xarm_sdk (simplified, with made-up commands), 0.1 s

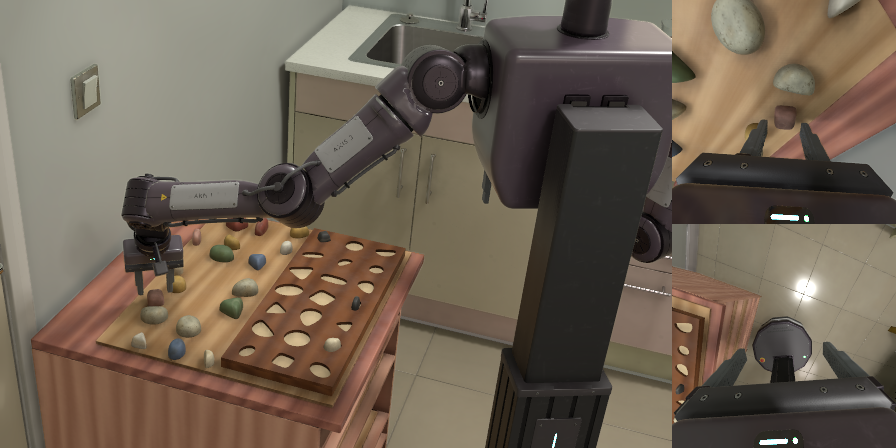R 373 -44 983, 0 0 -100, 0 -100 0, 110. L 253 706 844, 24 3 -97, -14 99 -1, 46. Base. Camera -1308 551 1915, 85 -11 -51, -10 -99 5
right.set_servo_cartesian([372.9, -43.8, 983.3, 179.9, 0.1, 0.0])
right.set_gripper_position(850)
left.set_servo_cartesian([253.4, 705.7, 844.2, -179.5, 14.0, -171.7])
left.set_gripper_position(359)
base.move(0.0, 0.0, 0.0)

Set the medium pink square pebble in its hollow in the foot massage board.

right.set_servo_cartesian([373.0, -43.8, 983.3, 179.9, 0.1, 0.0])
left.set_servo_cartesian([253.0, 705.6, 834.7, -179.6, 14.0, -171.7])
base.move(0.2, 0.1, 0.0)
